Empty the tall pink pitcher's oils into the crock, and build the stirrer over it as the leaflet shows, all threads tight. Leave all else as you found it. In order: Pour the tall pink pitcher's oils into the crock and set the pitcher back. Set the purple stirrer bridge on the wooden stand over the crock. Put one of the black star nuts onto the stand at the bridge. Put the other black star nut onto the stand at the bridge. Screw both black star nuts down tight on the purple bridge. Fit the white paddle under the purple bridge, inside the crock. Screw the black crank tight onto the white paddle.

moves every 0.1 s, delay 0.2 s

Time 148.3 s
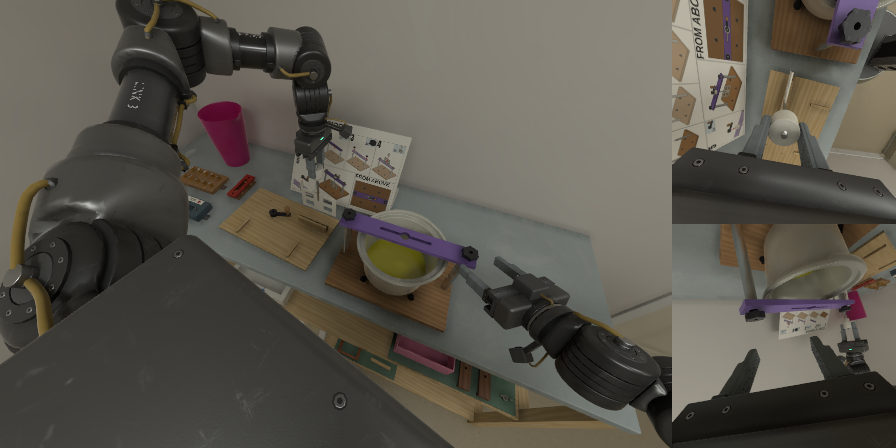C551 R574612311478539589403500476071e646563221 L488614389500600500454500411037e435530361 E537551

L534459488500499500500e530468490
L535464483e529469488
L536471478500498500500e528473488
L537476473e527478489
L538482467e527484491
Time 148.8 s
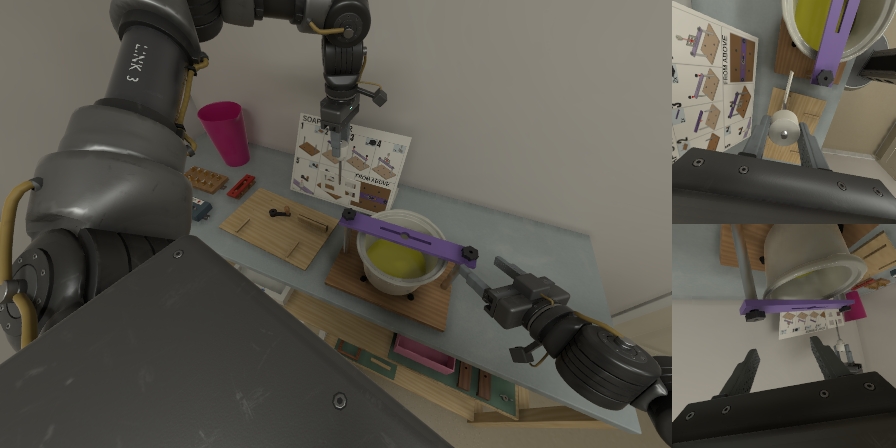C551 R574611311478539589403500476071e646563221 L505593383500600500456500410037e450512356 E537551

L539487463500499500500e528488491
L540491459e530485487
L540493457499499500500e532486486
L541494456499499500500e533489486
L541494456500498499500
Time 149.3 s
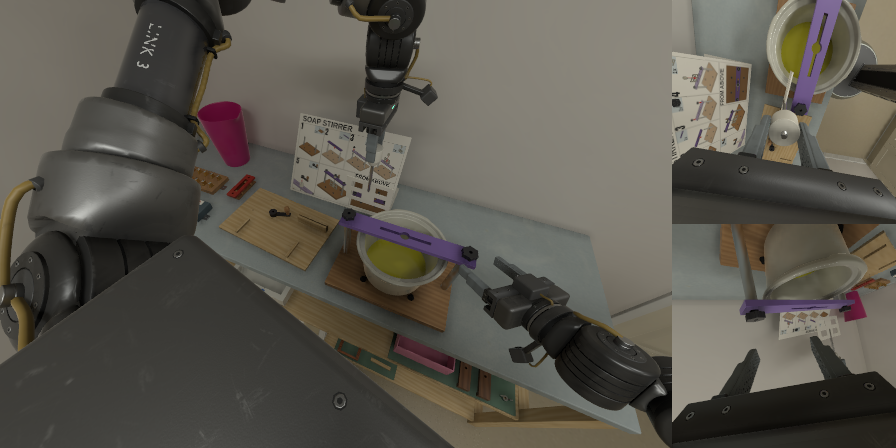C551 R574611311478539589403500476071e646563221 L525586366500600501458500409037e464503351 E537551

L539495458
L536496461500499500500
L525502472
L513507485
L504510495
